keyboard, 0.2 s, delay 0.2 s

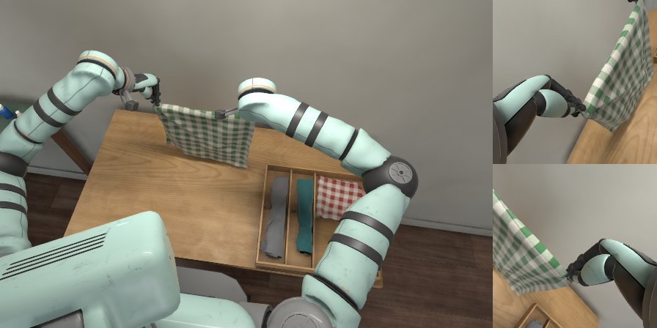R 32 669 500, 1 100 0, 5 0 100, 0, tips 9 39 103, 18 37 104, 3 43 107. L -218 671 534, 5 100 -3, -54 0 -84, 0, tips 10 -46 102, 18 -41 105, 1 -43 106. Base. Camera 985, 3 88 47, 100 -3 0

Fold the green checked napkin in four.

R> a3 f18 s21 i1 l1 L> a2 f18 s21 i1
